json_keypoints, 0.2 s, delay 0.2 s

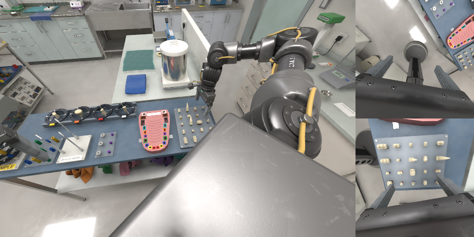R 364 -527 170, 5 8 -100, 88 -47 1, 110. L 370 112 463, 0 0 -100, 0 -100 0, 110. Base. Head -47 52. Camera 102 -56 714, 43 -45 -78, -73 -69 0
{"right": {"points": [358.5, -535.7, 289.4, 307.0, -496.2, 169.4, 421.8, -557.0, 170.4]}, "left": {"points": [370.3, 111.6, 583.1, 370.3, 46.5, 463.2, 370.2, 176.5, 463.1]}, "base": [0.0, 0.0, 0.000], "head": [-0.813, 0.901]}

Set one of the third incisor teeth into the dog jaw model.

{"right": {"points": [320.3, -565.8, 256.4, 269.0, -525.5, 136.6, 371.3, -605.7, 136.3]}, "left": {"points": [370.8, 112.3, 582.7, 370.9, 47.3, 462.7, 370.7, 177.3, 462.7]}, "base": [0.1, 0.0, 0.000]}
